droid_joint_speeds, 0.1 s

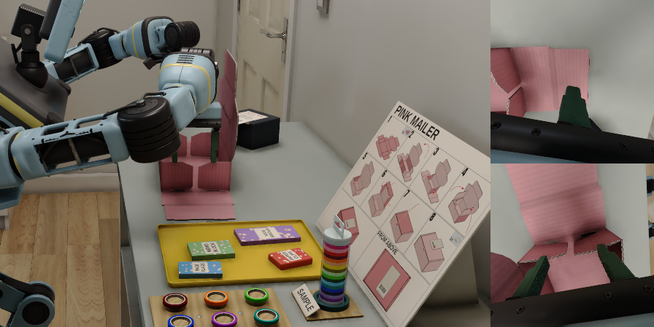R joints 145 22 -85 93 105 -101 -14, 524 -74 82, 0 -2 -100, -100 5 0, 75. L joints 147 49 -87 100 105 -104 36, 528 267 89, 0 0 -100, 29 96 0, 0. Torso joints 203. Base. Camera 330 -1576 599, 19 92 -33, 98 -19 5

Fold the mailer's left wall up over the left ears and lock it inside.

[-0.01, 0.00, 0.00, 0.00, -0.01, 0.01, 0.00, 0.32, -0.14, 0.24, -0.23, -0.18, -0.23, 0.23, 0.21, 1.00, 0.003, 0.000, 0.000, 0.00]
